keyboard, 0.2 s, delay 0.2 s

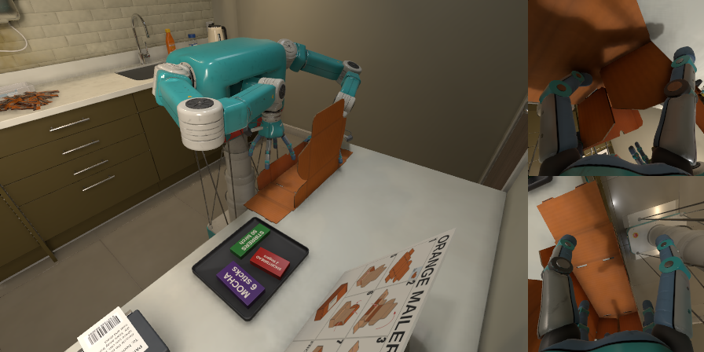R 12 456 760, -1 100 -5, 21 5 98, 126, tips 0 -73 123, 73 0 123, 0 72 123, -73 0 123. L 200 534 888, -44 79 -42, 76 7 -64, 126, tips 0 90 114, 49 0 122, 0 -85 116, -96 0 109. Base. Camera 1377, -2 58 81, 100 3 0

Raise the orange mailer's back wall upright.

R> a21 f2 s19 i1 e7 j2 x1
